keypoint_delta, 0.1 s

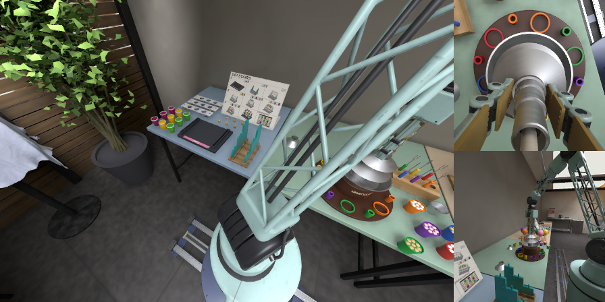R 609 426 404, 0 100 0, -86 0 -51, 50. Base. Camera 1443, 0 73 68, 100 0 0

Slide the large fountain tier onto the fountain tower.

R500501500493500496508500505
